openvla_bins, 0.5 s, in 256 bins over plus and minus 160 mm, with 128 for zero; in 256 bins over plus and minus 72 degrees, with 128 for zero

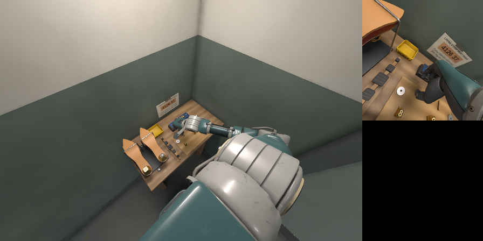R -19 73 801, 0 57 82, -67 -61 42, 23, tips 15 20 124, 15 72 125, 6 43 74, -10 40 66, -21 39 59. Base. Head -42 55. Camera 1581, 0 -57 -82

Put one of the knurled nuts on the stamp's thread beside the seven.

126 164 129 128 128 128 57 128 128 128 128 129 128 128 128 127 128 128 127 128 127 129 128 128 128 128 128
